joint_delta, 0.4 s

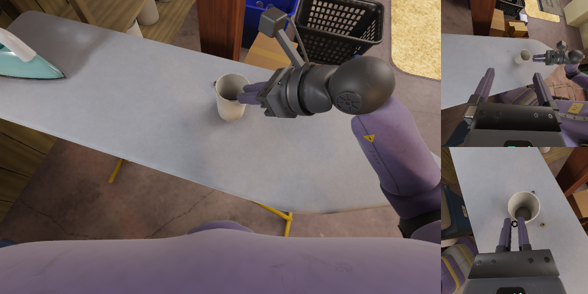R joints 26 34 -23 130 -128 74 -7, 373 -49 777, 43 62 -66, 81 -58 -1, 11. L joints 48 68 0 118 -76 81 14, 378 197 965, 48 -63 -61, -56 -76 34, 68. Torso joints 202. Camera 136 0 1097, 39 0 -92, -1 -100 0

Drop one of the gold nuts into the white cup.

R569431446397439490500489 L499501502501501500500500
